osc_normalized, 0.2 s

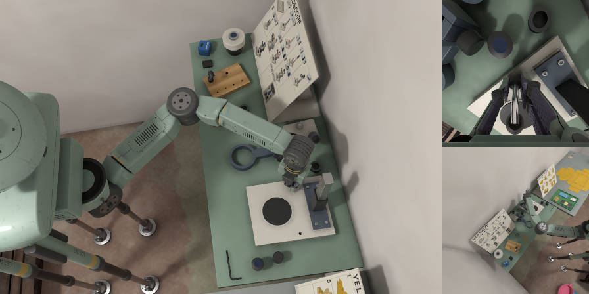R 808 8 50, -3 -1 -100, 77 -64 -2, 20. Base. Camera 647 -413 1295, -4 43 -90, 99 -12 -10

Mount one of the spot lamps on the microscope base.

[0.001, 0.006, -0.033, 0.000, 0.000, 0.000, 0.84, 0.000, 0.000, 0.000]
